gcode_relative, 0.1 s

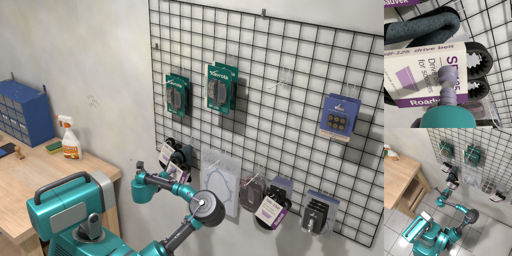R 461 -16 1222, 100 2 -7, 7 -21 98, 0. Camera -406 -743 2042, 70 52 -49, 60 -80 0

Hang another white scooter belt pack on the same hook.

G91 G1 X-0.6 Y23.3 Z0.3 A0.0 B0.0 C-0.2 S0.0
